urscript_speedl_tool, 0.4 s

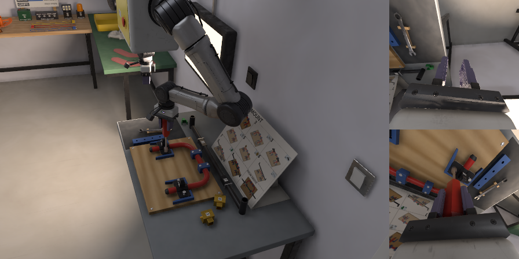R -80 803 1136, 0 100 0, -89 -1 46, 29. L -218 786 1530, 0 100 -1, -9 1 100, 28. Base. Camera 993, 3 58 81, 100 -6 0

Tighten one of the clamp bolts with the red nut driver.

speedl(in_tool([0.001, 0.001, 0.000, 0.00, -0.01, 1.05]), a=5) # right
rq_move(255) # right
speedl(in_tool([0.000, 0.000, 0.000, 0.00, 0.00, 0.00]), a=5) # left
rq_move(180) # left
set_base([0.000, 0.000, 0.000])
